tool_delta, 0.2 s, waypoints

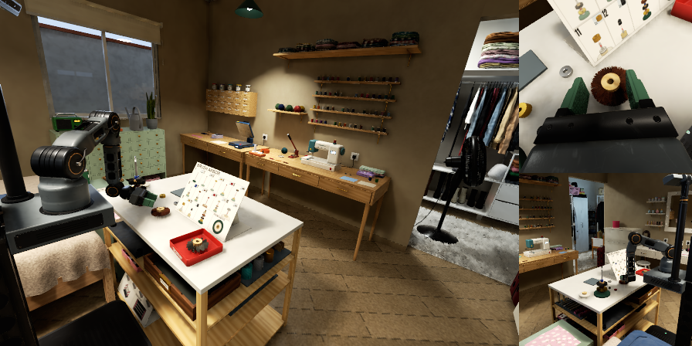R -525 567 1138, 92 36 19, 20 0 -98, 60. Base. Camera 1428, 3 31 95, 100 -8 0

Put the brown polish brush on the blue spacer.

R500504503499500500500 B500500500
